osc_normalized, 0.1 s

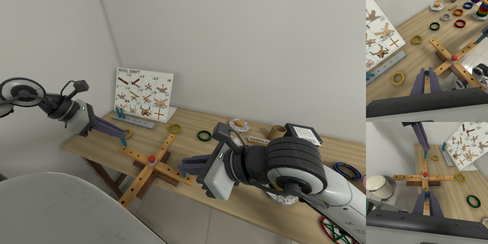R 321 149 163, 5 72 -69, 100 -6 0, 14. L 308 428 165, 51 -22 -83, -39 -92 0, 14. Base. Head 31 39. Camera 143 45 499, 66 41 -63, 52 -85 0

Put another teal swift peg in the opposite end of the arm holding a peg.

[0.000, 0.000, 0.000, 0.000, 0.000, 0.000, 1.00, 0.000, 0.000, 0.000, 0.000, 0.000, 0.000, 1.00, 0.000, 0.000, 0.000, 0.000, 0.000]
